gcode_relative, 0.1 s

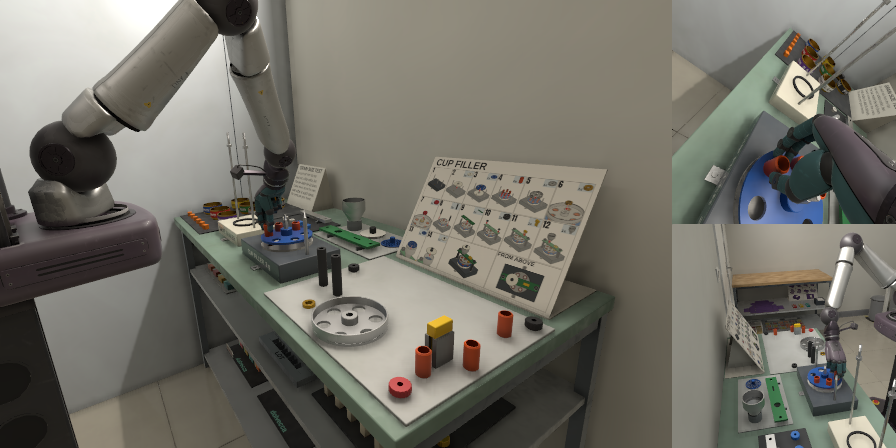R 479 118 104, 2 -1 -100, 22 98 -1, 16, tips 16 29 125, 24 60 126, 7 59 126, -10 43 56, -22 42 51. Base. Camera -37 -737 382, 64 71 -28, 73 -68 -5

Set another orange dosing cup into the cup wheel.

G91 G1 X0.3 Y0.3 Z-2.4 A0.0 B0.0 C0.0 S1.3
